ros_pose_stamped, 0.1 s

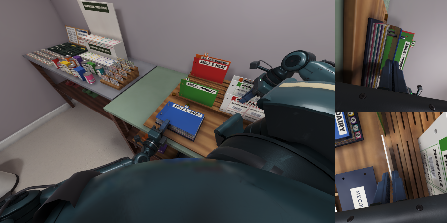R 209 -565 148, 31 14 -94, 41 -91 0, 7. L 360 -231 60, 43 -90 0, 0 0 100, 2. Base. Head -35 49. Camera 93 -45 514, 54 -38 -75, -58 -81 0
right_pose: {position: {x: 0.2090, y: -0.5651, z: 0.1481}, orientation: {x: -0.963, y: -0.206, z: -0.169, w: 0.037}}
right_gripper: {position: 0.0069}
left_pose: {position: {x: 0.3600, y: -0.2312, z: 0.0604}, orientation: {x: 0.691, y: 0.158, z: 0.157, w: 0.688}}
left_gripper: {position: 0.0015}
base: {forward: 0.0000, left: 0.0000, turn_left: 0.000}
head: {pan: -0.619, tilt: 0.852}

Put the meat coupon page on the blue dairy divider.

right_gripper: {position: 0.0000}
left_pose: {position: {x: 0.3600, y: -0.2312, z: 0.0609}, orientation: {x: 0.690, y: 0.158, z: 0.157, w: 0.689}}
left_gripper: {position: 0.0175}
